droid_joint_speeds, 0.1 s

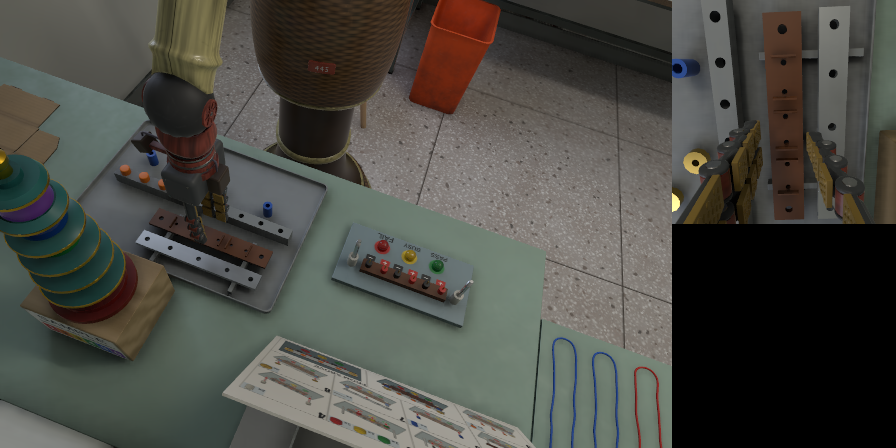R joints 15 36 37 76 0 32 -90, 620 -163 69, -1 0 -100, 96 -27 -1, 42. Torso joints 340. Base. Camera 1016 -1 743, -53 8 -84, -6 99 13

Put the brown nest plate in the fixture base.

[0.00, 0.09, 0.02, -0.05, 0.00, -0.05, 0.00, 0.69, 0.000, 0.000, 0.000, 0.00]
